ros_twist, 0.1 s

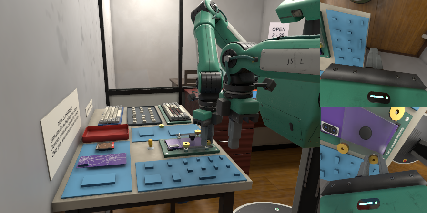R 437 45 44, 0 0 -100, -83 -56 0, 22. L 447 258 137, 1 0 -100, -2 100 0, 0. Base. Camera 692 735 377, -12 -95 -27, -99 13 -1

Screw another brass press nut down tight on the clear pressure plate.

right_twist: {linear: {x: 0.001, y: -0.004, z: -0.001}, angular: {x: 0.03, y: -0.03, z: -0.35}}
right_gripper: {position: 0.013}
left_twist: {linear: {x: 0.000, y: 0.000, z: 0.000}, angular: {x: 0.00, y: 0.00, z: 0.00}}
left_gripper: {position: 0.000}
cmd_vel: {linear: {x: 0.000, y: 0.000}, angular: {z: 0.00}}
